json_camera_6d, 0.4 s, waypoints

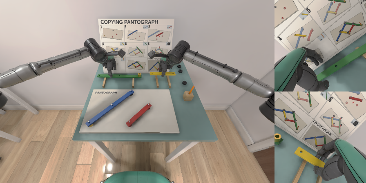R 145 -107 637, -1 64 77, 2 -77 64, 15, tips 15 30 124, 24 60 125, 6 60 125, -10 40 62, -19 36 59. L -145 -116 643, 0 65 76, -4 76 -64, 50, tips 14 -14 125, 23 -80 126, 6 -79 126, -10 -40 66, -21 -39 59. Base. Head 0 40. Camera 474, 0 -64 -77
{"right": {"position": [0.145, -0.107, 0.637], "rotation": [-1.000, -0.021, 0.009, 0.022, -0.768, 0.640], "gripper": 0.015, "thumb": [0.015, 0.030, 0.124], "index": [0.024, 0.060, 0.125], "middle": [0.006, 0.060, 0.125], "ring": [-0.010, 0.040, 0.062], "little": [-0.019, 0.036, 0.059]}, "left": {"position": [-0.145, -0.116, 0.643], "rotation": [0.999, 0.026, -0.026, -0.037, 0.763, -0.645], "gripper": 0.050, "thumb": [0.014, -0.014, 0.125], "index": [0.023, -0.080, 0.126], "middle": [0.006, -0.079, 0.126], "ring": [-0.010, -0.040, 0.066], "little": [-0.021, -0.039, 0.059]}, "base": [0.000, 0.000, 0.000], "head": [0.001, 0.705]}

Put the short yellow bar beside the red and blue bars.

{"right": {"position": [0.045, -0.031, 0.556], "rotation": [-0.936, -0.271, 0.226, 0.353, -0.716, 0.602], "gripper": 0.000, "thumb": [0.017, 0.052, 0.116], "index": [0.022, 0.049, 0.121], "middle": [0.005, 0.050, 0.121], "ring": [-0.010, 0.041, 0.062], "little": [-0.018, 0.036, 0.060]}, "left": {"position": [-0.146, -0.116, 0.642], "rotation": [0.999, 0.026, -0.026, -0.037, 0.764, -0.645], "gripper": 0.050, "thumb": [0.014, -0.014, 0.125], "index": [0.023, -0.080, 0.126], "middle": [0.006, -0.079, 0.126], "ring": [-0.010, -0.040, 0.066], "little": [-0.021, -0.038, 0.059]}, "base": [0.000, 0.000, 0.000], "head": [0.001, 0.705]}
